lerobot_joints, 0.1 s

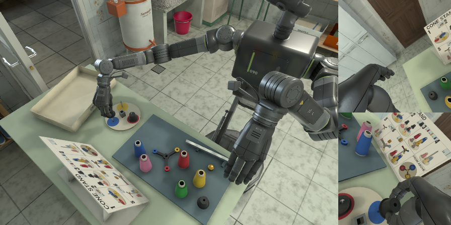R joints 56 56 -24 50 79 -76 -47, 540 -561 98, 0 0 -100, 91 42 0, 27, tips 15 24 124, 24 66 125, 7 66 125, -10 42 56, -22 42 51. L joints 95 8 -46 64 43 -105 37, 603 71 380, 0 0 -100, -100 0 0, 96, tips 15 12 123, 21 -106 124, 4 -106 125, -13 -107 122, -28 -104 102. Torso joints 338. Camera 938 78 941, -51 -36 -78, -56 83 -1
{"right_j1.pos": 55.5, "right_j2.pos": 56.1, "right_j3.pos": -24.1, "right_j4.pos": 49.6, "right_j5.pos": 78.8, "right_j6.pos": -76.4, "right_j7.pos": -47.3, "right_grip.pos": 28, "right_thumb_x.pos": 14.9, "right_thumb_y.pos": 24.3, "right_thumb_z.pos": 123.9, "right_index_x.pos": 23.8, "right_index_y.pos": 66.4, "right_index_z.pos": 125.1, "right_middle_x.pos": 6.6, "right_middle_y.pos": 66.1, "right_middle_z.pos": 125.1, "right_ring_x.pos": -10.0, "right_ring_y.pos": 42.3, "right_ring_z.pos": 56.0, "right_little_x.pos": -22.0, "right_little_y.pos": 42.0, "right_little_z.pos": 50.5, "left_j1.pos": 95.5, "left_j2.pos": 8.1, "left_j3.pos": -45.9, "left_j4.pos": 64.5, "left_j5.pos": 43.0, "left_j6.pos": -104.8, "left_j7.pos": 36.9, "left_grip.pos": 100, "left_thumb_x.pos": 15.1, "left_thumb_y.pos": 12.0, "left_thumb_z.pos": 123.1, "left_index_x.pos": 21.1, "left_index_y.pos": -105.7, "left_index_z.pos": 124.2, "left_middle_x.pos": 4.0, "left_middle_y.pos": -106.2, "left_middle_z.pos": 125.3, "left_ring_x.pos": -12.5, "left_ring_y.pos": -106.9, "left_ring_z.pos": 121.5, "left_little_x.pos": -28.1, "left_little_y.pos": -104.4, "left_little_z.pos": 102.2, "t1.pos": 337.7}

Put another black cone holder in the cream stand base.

{"right_j1.pos": 56.4, "right_j2.pos": 54.7, "right_j3.pos": -23.9, "right_j4.pos": 45.7, "right_j5.pos": 79.3, "right_j6.pos": -76.7, "right_j7.pos": -49.5, "right_grip.pos": 13, "right_thumb_x.pos": 17.0, "right_thumb_y.pos": 44.8, "right_thumb_z.pos": 118.0, "right_index_x.pos": 22.7, "right_index_y.pos": 55.4, "right_index_z.pos": 122.1, "right_middle_x.pos": 5.9, "right_middle_y.pos": 56.9, "right_middle_z.pos": 121.1, "right_ring_x.pos": -10.1, "right_ring_y.pos": 42.5, "right_ring_z.pos": 56.0, "right_little_x.pos": -21.6, "right_little_y.pos": 42.0, "right_little_z.pos": 50.4, "left_j1.pos": 95.5, "left_j2.pos": 8.1, "left_j3.pos": -45.9, "left_j4.pos": 64.4, "left_j5.pos": 43.0, "left_j6.pos": -104.8, "left_j7.pos": 36.9, "left_grip.pos": 100, "left_thumb_x.pos": 15.1, "left_thumb_y.pos": 12.0, "left_thumb_z.pos": 123.1, "left_index_x.pos": 21.1, "left_index_y.pos": -105.7, "left_index_z.pos": 124.2, "left_middle_x.pos": 4.0, "left_middle_y.pos": -106.2, "left_middle_z.pos": 125.3, "left_ring_x.pos": -12.5, "left_ring_y.pos": -106.9, "left_ring_z.pos": 121.5, "left_little_x.pos": -28.1, "left_little_y.pos": -104.4, "left_little_z.pos": 102.2, "t1.pos": 337.7}
